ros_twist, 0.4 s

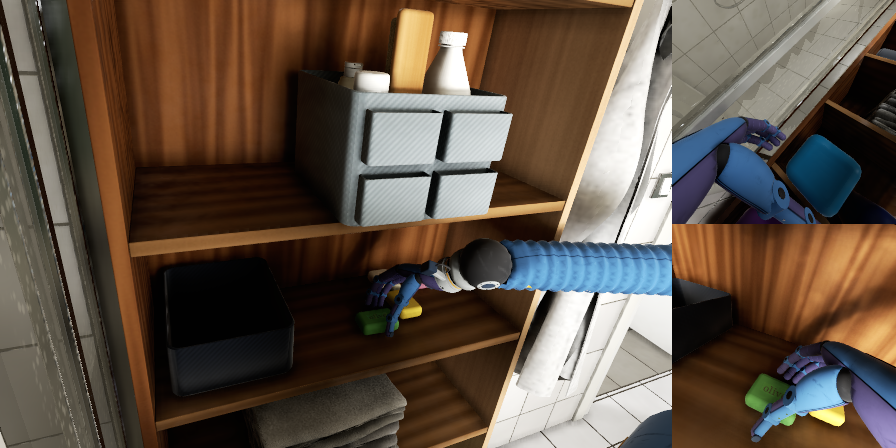R 678 -89 1004, 6 52 -85, 100 -5 4, 75, tips 15 -3 143, 23 86 142, 6 87 142, -10 90 137. L 357 248 422, 87 -46 15, -41 -87 -27, 116, tips 15 27 139, 23 -111 142, 6 -111 142, -11 -112 137. Camera 105 286 1512, 83 -37 -42, -37 -92 8

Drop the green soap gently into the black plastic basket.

right_twist: {linear: {x: 0.004, y: 0.006, z: -0.030}, angular: {x: -0.02, y: 0.03, z: 0.01}}
right_gripper: {position: 0.080}
right_thumb: {thumb_x: 0.000, thumb_y: 0.000, thumb_z: 0.000}
right_index: {index_x: 0.000, index_y: 0.000, index_z: 0.000}
right_middle: {middle_x: 0.000, middle_y: 0.000, middle_z: 0.000}
right_ring: {ring_x: 0.000, ring_y: 0.000, ring_z: 0.000}
left_twist: {linear: {x: 0.000, y: 0.000, z: 0.000}, angular: {x: 0.00, y: 0.00, z: 0.00}}
left_gripper: {position: 0.116}
left_thumb: {thumb_x: 0.000, thumb_y: 0.000, thumb_z: 0.000}
left_index: {index_x: 0.000, index_y: 0.000, index_z: 0.000}
left_middle: {middle_x: 0.000, middle_y: 0.000, middle_z: 0.000}
left_ring: {ring_x: 0.000, ring_y: 0.000, ring_z: 0.000}
